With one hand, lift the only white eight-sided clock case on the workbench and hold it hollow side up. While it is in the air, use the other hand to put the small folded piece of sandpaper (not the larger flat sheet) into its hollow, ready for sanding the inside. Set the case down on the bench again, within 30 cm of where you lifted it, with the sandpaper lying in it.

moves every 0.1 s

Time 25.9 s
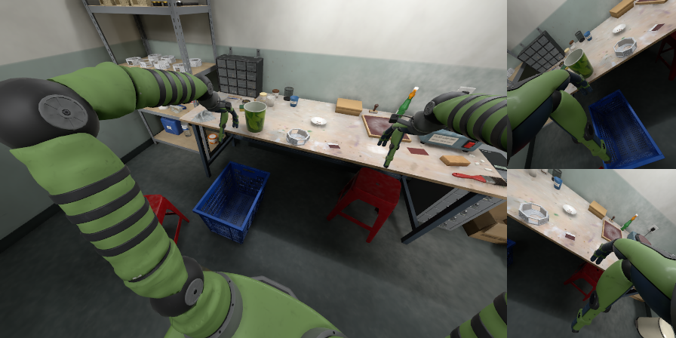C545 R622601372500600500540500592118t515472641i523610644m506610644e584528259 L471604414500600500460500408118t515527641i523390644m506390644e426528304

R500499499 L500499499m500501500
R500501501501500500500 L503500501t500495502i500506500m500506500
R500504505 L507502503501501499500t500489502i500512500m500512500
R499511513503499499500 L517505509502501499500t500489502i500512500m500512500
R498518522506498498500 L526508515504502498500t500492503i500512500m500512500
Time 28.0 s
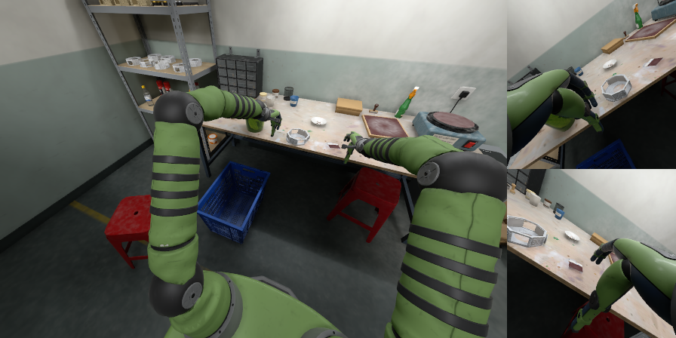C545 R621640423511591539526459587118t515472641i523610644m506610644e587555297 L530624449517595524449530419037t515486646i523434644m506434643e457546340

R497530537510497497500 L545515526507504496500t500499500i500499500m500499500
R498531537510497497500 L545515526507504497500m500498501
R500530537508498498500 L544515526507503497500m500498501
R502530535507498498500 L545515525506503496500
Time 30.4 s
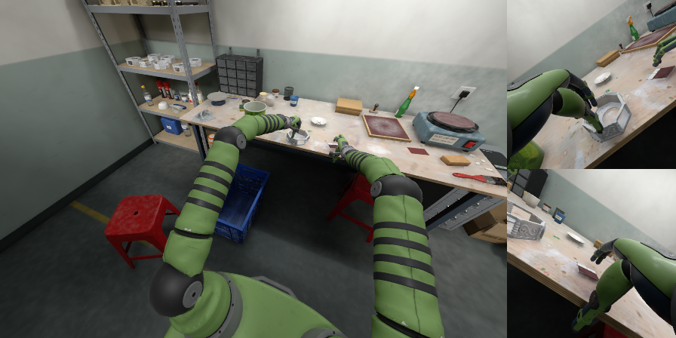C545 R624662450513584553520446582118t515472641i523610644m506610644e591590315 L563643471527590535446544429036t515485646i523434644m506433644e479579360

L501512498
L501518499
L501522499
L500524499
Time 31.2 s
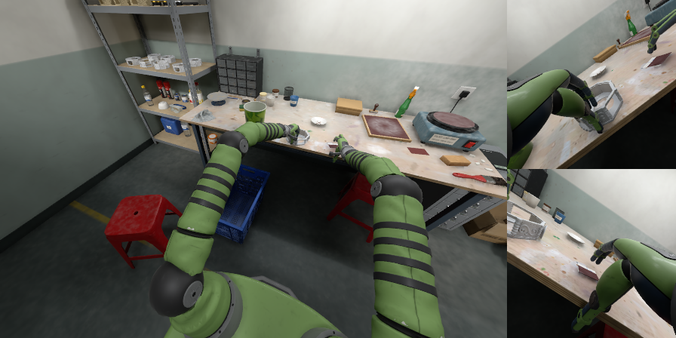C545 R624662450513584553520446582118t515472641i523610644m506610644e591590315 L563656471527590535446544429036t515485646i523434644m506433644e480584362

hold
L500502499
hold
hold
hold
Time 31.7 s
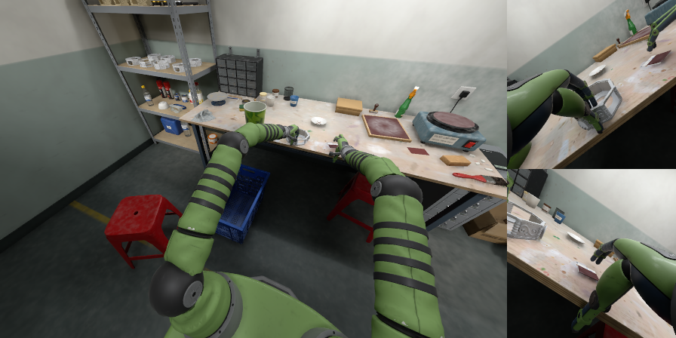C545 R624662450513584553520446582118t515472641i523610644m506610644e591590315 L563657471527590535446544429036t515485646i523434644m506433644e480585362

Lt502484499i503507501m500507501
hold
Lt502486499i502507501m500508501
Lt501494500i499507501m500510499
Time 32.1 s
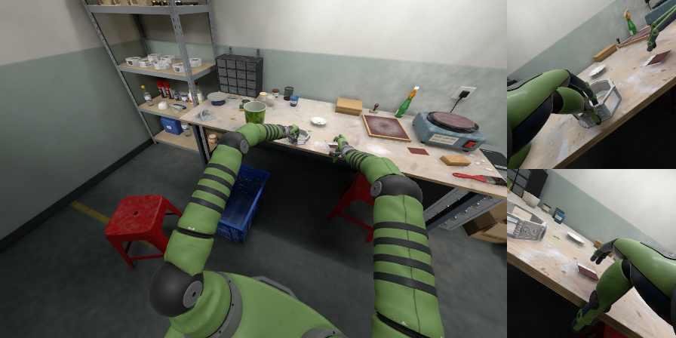C545 R624662450513584553520446582118t515472641i523610644m506610644e591590315 L563657471527590535446544428013t518468646i526440645m506440645e480585362

Lt500497500i498507500
Li498509499
Lt500497500m500505498
Lt500496499i498510497m500507497
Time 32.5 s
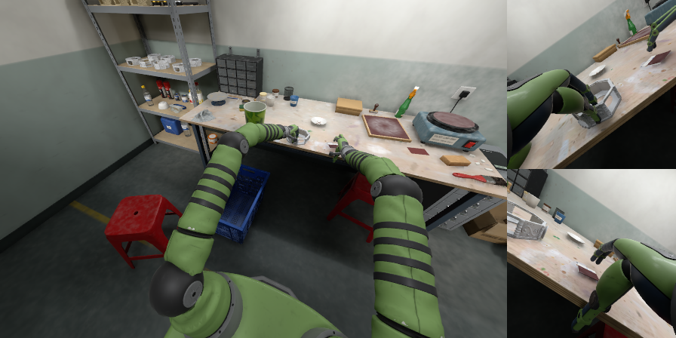C545 R624662450513584553520446582118t515472641i523610644m506610644e591590315 L563657471527590535446544429006t518467646i524447645m506447645e480585362

Lt501494499i498511496m499507496
Lt501492499m499507496
Lt501491499
Lt501490499
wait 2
L500496498
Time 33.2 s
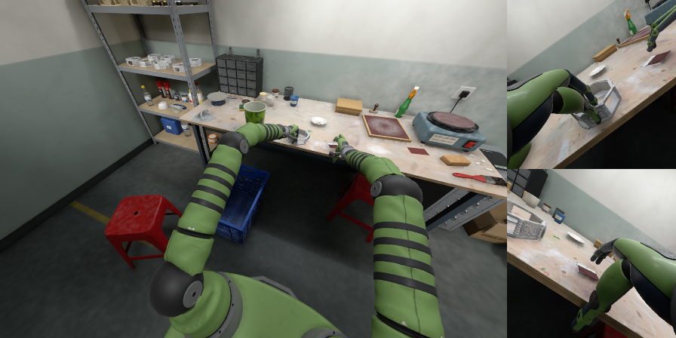C545 R624662450513584553520446582118t515472641i523610644m506610644e591590315 L563657471527590535446544428004t518468646i524450645m506449643e480585362

L499493498500502500500
L497486498500504500500
L495480498501508500500
L492475497501512500500
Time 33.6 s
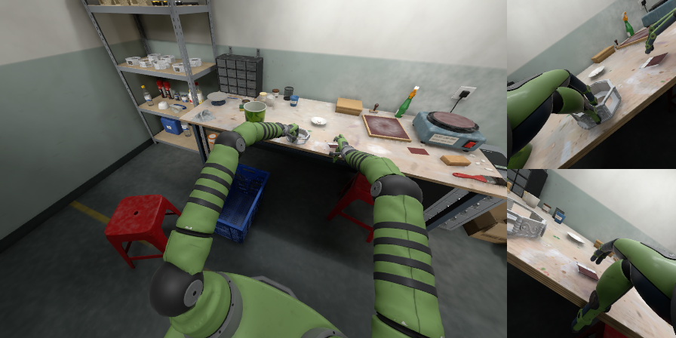C545 R624662450513584553520446582118t515472641i523610644m506610644e591590315 L563654471527590533443543430004t518468646i524450645m506449643e476585363

L489473497501516500500
L486472497500519499500
L485471497500521499500
L484471497500521499500
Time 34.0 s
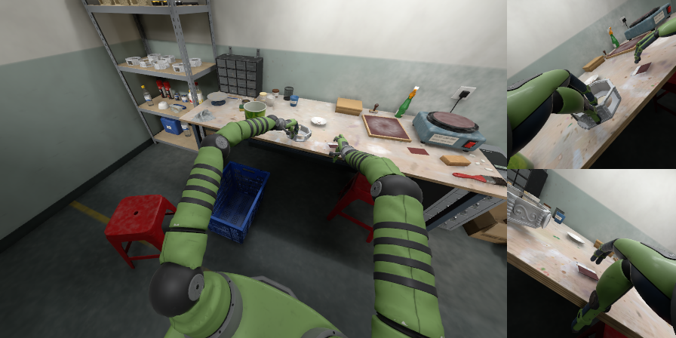C545 R624662450513584553520446582118t515472641i523610644m506610644e591590315 L560646470533590528430543442004t518468646i524450645m506449643e463592368

L484473497500520499500
L487478497500517498500
L490484497500513498500
L494491498500508499500
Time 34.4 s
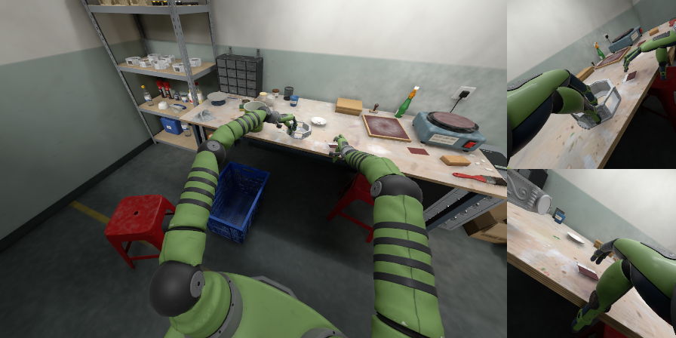C545 R624662450513584553520446582118t515472641i523610644m506610644e591590315 L556639469538590521421543456004t518468646i524450645m506449643e459600370

hold
hold
hold
hold
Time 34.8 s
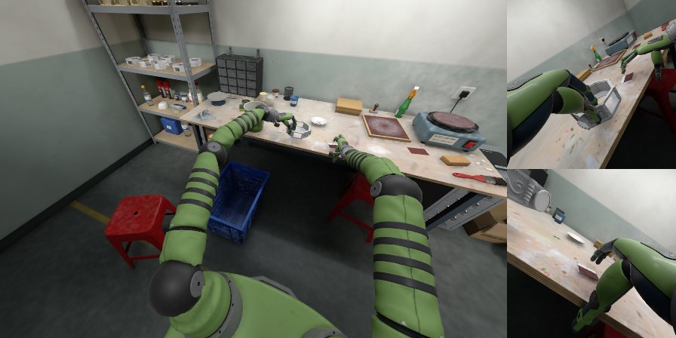C545 R624662450513584553520446582118t515472641i523610644m506610644e591590315 L555638469539590519419544460004t518468646i524450645m506449643e460601370

hold
L500498498501500499500
L501498498
L501497498
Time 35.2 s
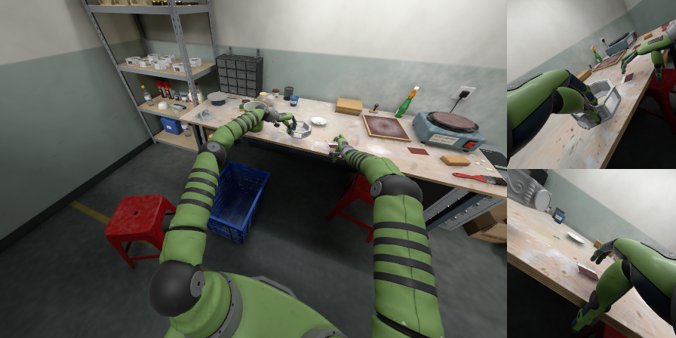C545 R624662450513584553520446582118t515472641i523610644m506610644e591590315 L555638469539590520420544460004t518468646i524450645m506449643e459601370

hold
L501498499500500500500
hold
hold
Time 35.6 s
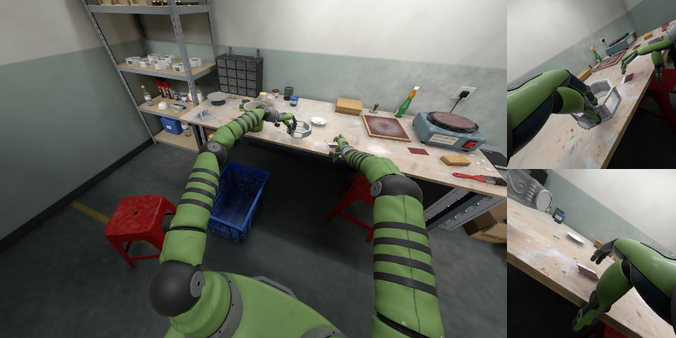C545 R624662450513584553520446582118t515472641i523610644m506610644e591590315 L555638469539590520419544460004t518468646i524450645m506449643e460601370

L500498498
R500500499
R500504499
R500510498
R500517498
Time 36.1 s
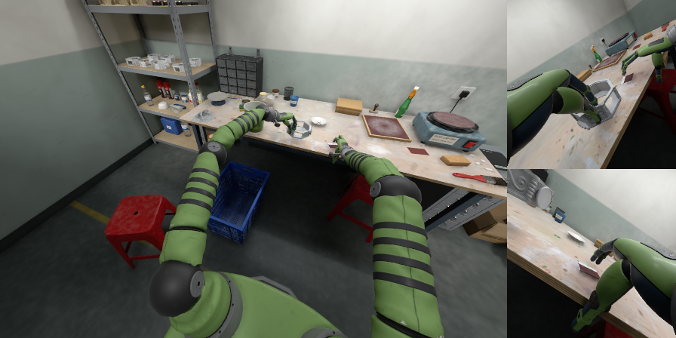C545 R624664450513584553520446582118t515472641i523610644m506610644e591590315 L555638469539590520419544460004t518468646i524450645m506449643e460601370

R500520498501500499500
R500519499
R499515498
R499509495
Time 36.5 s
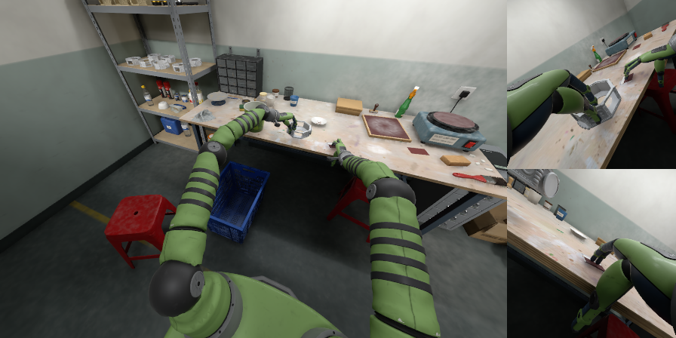C545 R624670450514584553520445581118t515472641i523610644m506610644e591594317 L555638469539590520419544460004t518468646i524450645m506449643e460601370

R496504490
R492501481
R488501471
R485500463
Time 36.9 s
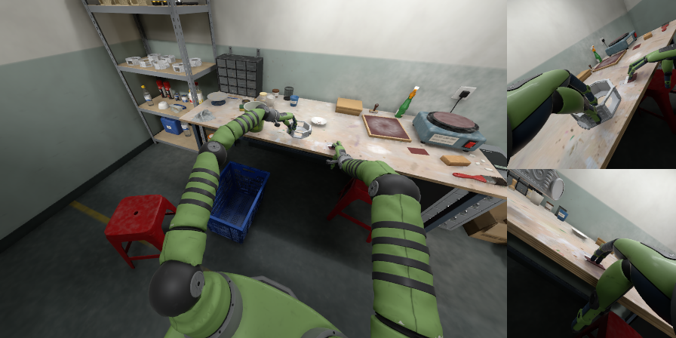C545 R621671444514583554520445581118t515472641i523611644m506612643e590589315 L555638469539590520419544460004t518468646i524450645m506449643e460601370

R484500461
R485500464m500498500
R488500470i500498500
R492500478
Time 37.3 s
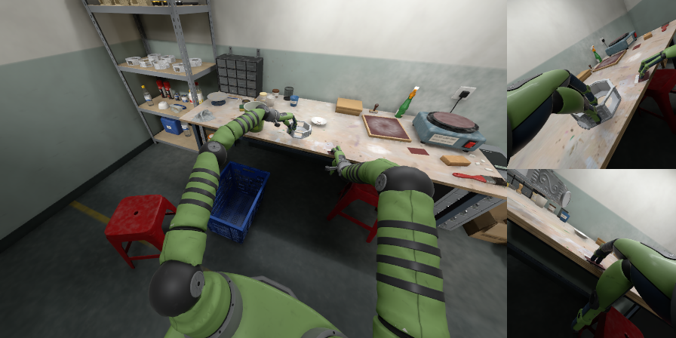C545 R617671433514583554520444581118t515472641i523611643m506611643e587578312 L556638469539590520419544460004t518468646i524450645m506449643e460601371

R494499485m500498501
R497498491i500498501
R499495495
R500490498
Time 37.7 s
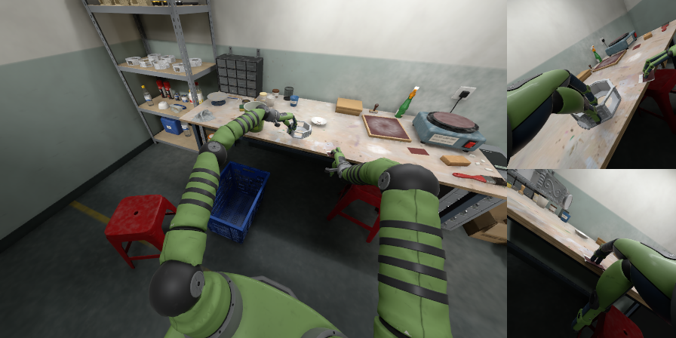C545 R615670430514583553520445581118t515472641i523610644m506610644e586575311 L556638469539590520419544460004t518468646i524450645m506449643e460601370

R500486499m500498500
R500484499i500501500m500500499
R500486499
hold
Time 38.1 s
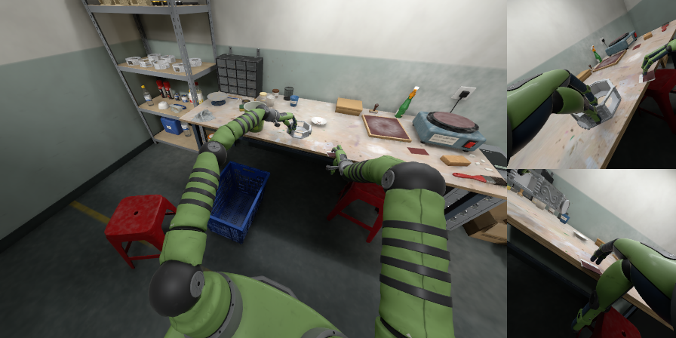C545 R615666430514584553520445581118t515472641i523610644m506610643e586572309 L555638469539590520419544460004t518468646i524450645m506449643e460601370

Rm500501500
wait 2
R500498500502500500500t500504502i500496500m500495501
R500498500505499500500t500510502i500490500m500489500
R500498502511498499500t500510502i500489500m500488500
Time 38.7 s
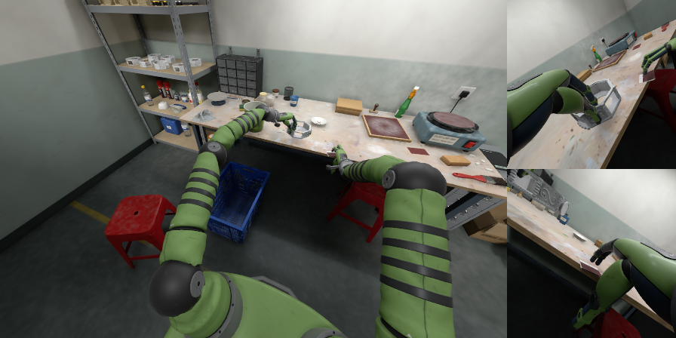C545 R615665430514583555520444580113t515477642i523605644m506605644e587572309 L555638469539590520419544460004t518468646i524450645m506449643e460601370

R500498503515498498500t500509503i500489500m500488500
R501498504519498497500t500510501i500489500m500488500
R501497504521498496500t500509500i500489500m500488500e505524511
R501497504523497496500i500489500m500490500e505529512
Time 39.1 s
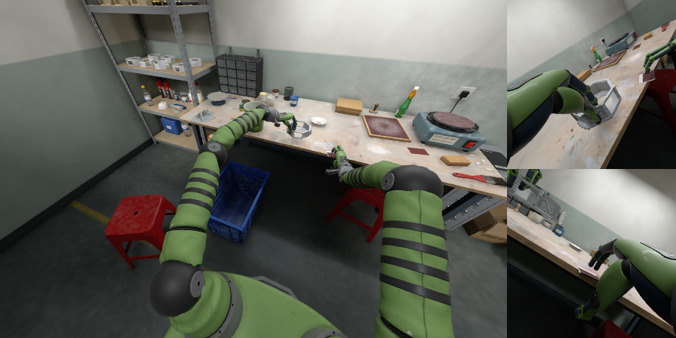C545 R616664433515571569516429569084t515491645i523590644m506589644e589576310 L555638469539590520419544460004t518468646i524450645m506449643e460601370

R501498504523497496500t500504499i500496500m500495500
R502498505524497496500t500501497i500496500m500497500
R501498506524497496500t500507499
R502499505524497496500t500499500i500497500m500498500
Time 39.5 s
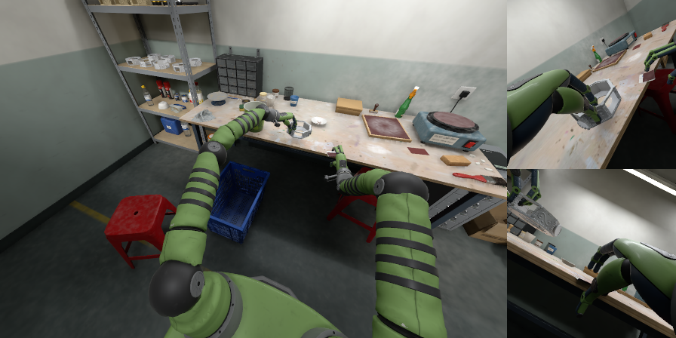C545 R616663435515553583511415552077t515492643i523584644m506583644e591586314 L555638469539590520419544460004t518468646i524450645m506449643e460601370

R501500505523497496500t500509503i500492499m500496499
R502502505522497496500t500504501i500500499m500501500
R502502504521497496500t500501499i500502500m500501500
R502502503517497497500t500500499
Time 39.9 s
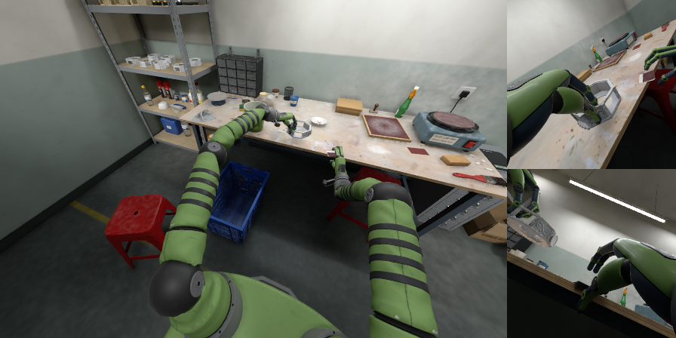C545 R617662438514527595504404527070t515497645i523582643m506582644e593601318 L555638469539590520419544460004t518468646i524450645m506449643e460600370

R501501501513498498500t500501500
R501500500
hold
hold
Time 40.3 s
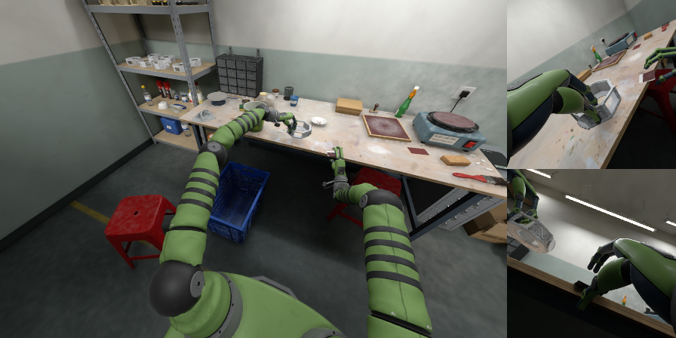C545 R617662438513516598502401516070t515498645i523583644m506582644e594609318 L555638469539590520419544460004t518468646i524450645m506449643e460600370

hold
Rt501509501i500492500m500491500
Rt502516502i503492502m501493503
Rt502516502i504493502m501493503
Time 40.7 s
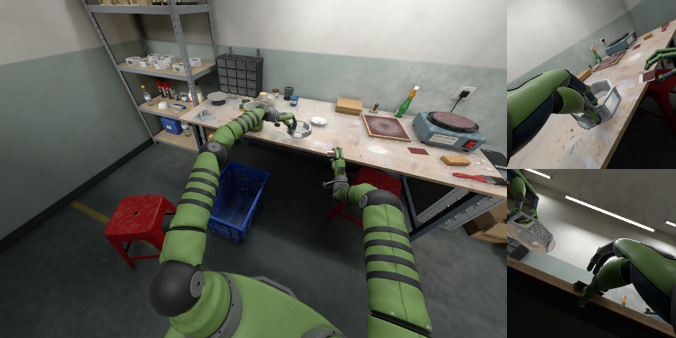C545 R617662439513516598502401516056t516506646i524577645m506576644e594609319 L555638469539590520419544460004t518468646i524450645m506449643e460600370

Rt502516501i504493502m501493503
Rt502516500i502493501m500492501
Rt502515500i500492501m500491501
Rt501512499i498491500m500490499
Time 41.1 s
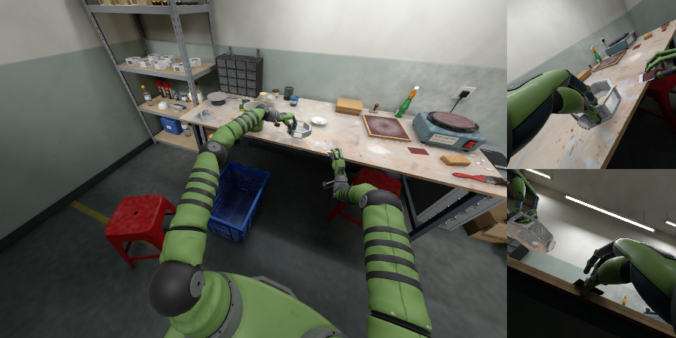C545 R617662439513516598502401516027t519526647i528568647m507567647e594609319 L555638469539590520419544460004t518468646i524450645m506449643e460601370

Ri498490499m500489498
Ri498489498m499489497
Ri498489498m499489498
Ri497490498m499492498
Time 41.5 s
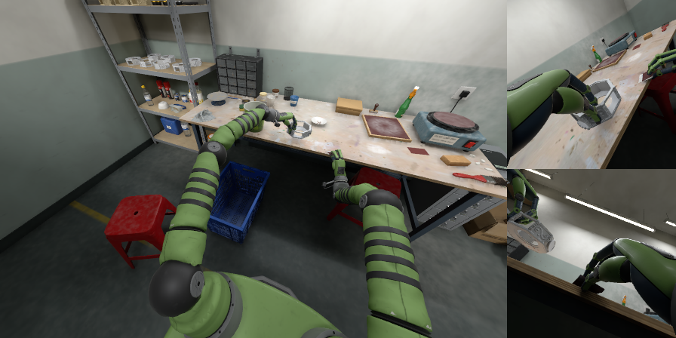C545 R617662439513516598502401516008t519533646i525557645m506555645e594609319 L555638469539590520419544460004t518468646i524450645m506449643e460601370

hold
Ri499496499
hold
R500498499
R500495499
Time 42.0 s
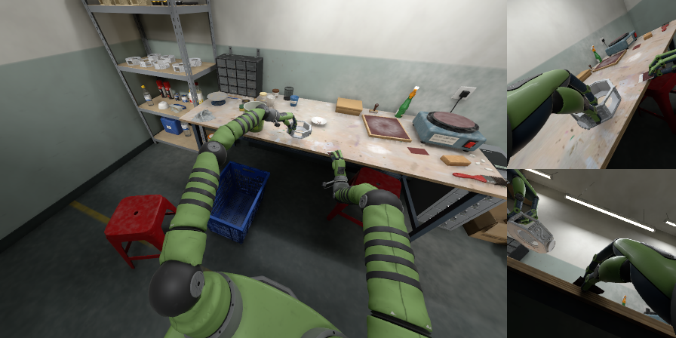C545 R617662439513516598502401516003t519533646i524550644m506550644e594609319 L555638469539590520419544460004t518468646i524450645m506449643e460601370

R499490500
R498482501499499500500
R495472504497497500500
R491462507495494499500 L500498498
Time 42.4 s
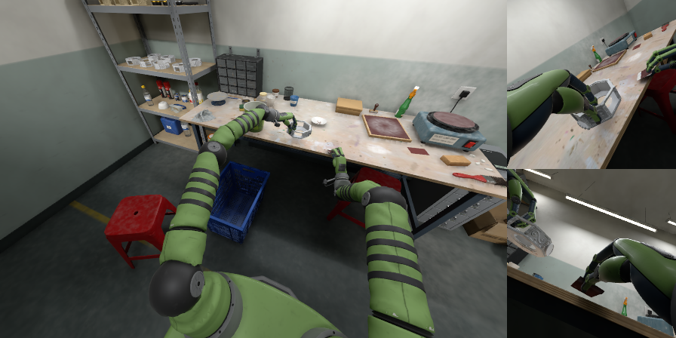C545 R616656439511518598502402518002t519533646i524550644m506550644e593605318 L555638469539590520419544460004t518468646i524450645m506449643e460600370

R486453510492491499500 L502498496
R483446513489489499500 L503498493
R480442515488488498500 L506499488
R479440517487487498500 L508499484
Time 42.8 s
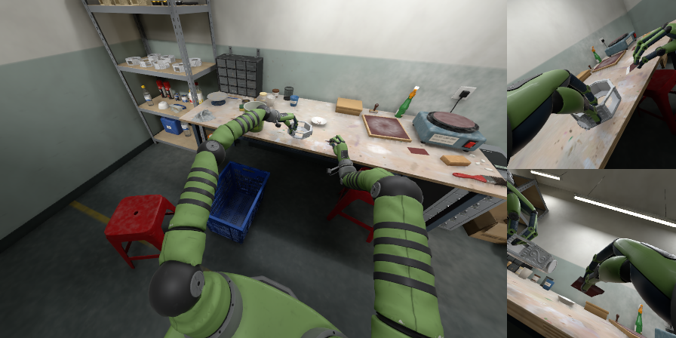C545 R610640444500529596498404529002t519533646i524550644m506550644e592590315 L557638467539590520419544460004t518468646i524450645m506449643e459599370

R478442518487487498500 L510499482
R476446519487487499500 L510498482
R472453520487488499500 L508498484
R467464522488489499500e484492501 L506499487
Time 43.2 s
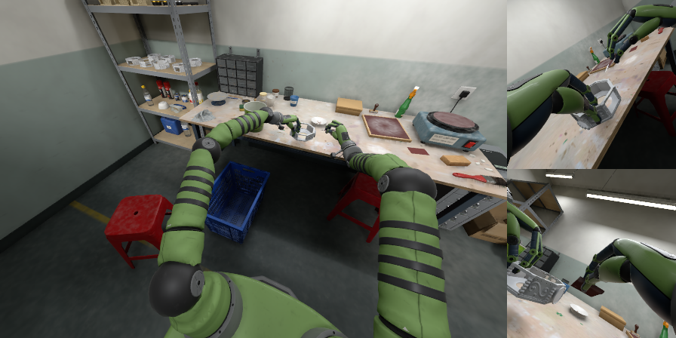C545 R601624451487542590491409541002t519533646i524550644m506550644e589579312 L560638461539590520419544460004t518468646i524450645m506449643e455596370

R461474524489489498500
R456484527490490498500 L502499495
R455490527491491499500
R459493524492492499500
